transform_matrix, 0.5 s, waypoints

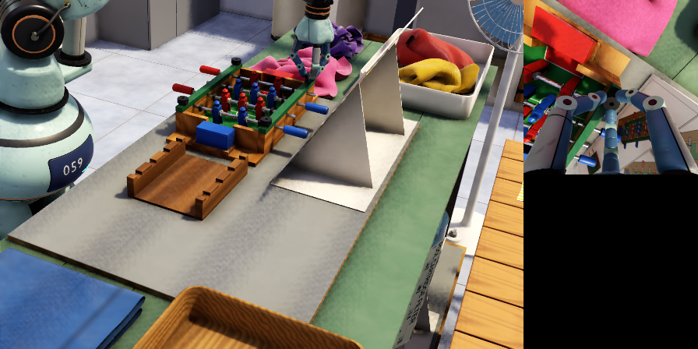R 399 494 108, -1 0 -100, 100 2 -1, 18, tips 0 -15 145, 15 8 146, -16 10 145. Base. Camera 885 -963 726, -32 79 -52, 91 41 6
matrix: -0.017 1.000 -0.012 0.399 1.000 0.017 0.001 0.494 0.001 -0.012 -1.000 0.108; gripper: 0.018; thumb: 0.000 -0.015 0.145; index: 0.015 0.008 0.146; middle: -0.016 0.010 0.145
base: 0.000 0.000 0.000

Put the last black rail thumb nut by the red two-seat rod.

matrix: 0.908 0.418 -0.016 0.401 0.418 -0.908 0.002 0.495 -0.014 -0.008 -1.000 0.106; gripper: 0.004; thumb: 0.001 0.003 0.135; index: -0.014 -0.001 0.128; middle: 0.007 -0.007 0.129
base: 0.000 0.000 -0.001
